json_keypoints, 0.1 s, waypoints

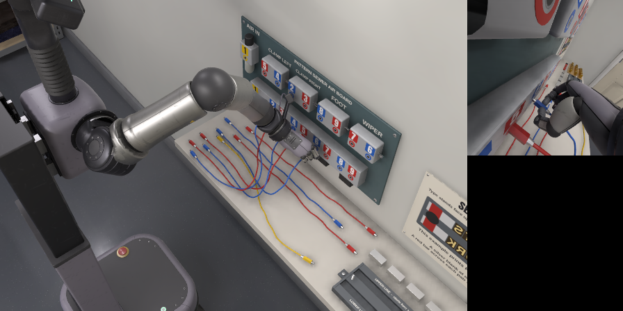R 550 -320 139, 45 -5 -89, 3 -100 7, 1, tips 14 29 90, 16 47 91, 5 38 52, -8 36 46. Base. Camera -143 -952 1269, 36 52 -77, 80 -60 -4
{"arm": {"points": [496.2, -314.5, 246.6, 549.6, -309.7, 138.7, 550.3, -330.5, 140.2], "thumb": [14.2, 28.7, 90.0], "index": [15.6, 46.5, 91.0], "middle": [5.3, 37.7, 52.2], "ring": [-8.4, 36.1, 46.3]}, "base": [0.0, 0.0, 0.000]}

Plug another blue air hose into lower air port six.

{"arm": {"points": [499.3, -316.5, 248.2, 554.9, -308.8, 141.6, 555.5, -328.8, 142.4], "thumb": [19.2, 53.7, 72.0], "index": [21.6, 23.5, 70.0], "middle": [5.3, 37.3, 52.5], "ring": [-8.4, 35.2, 47.1]}, "base": [-0.3, 0.0, 0.000]}
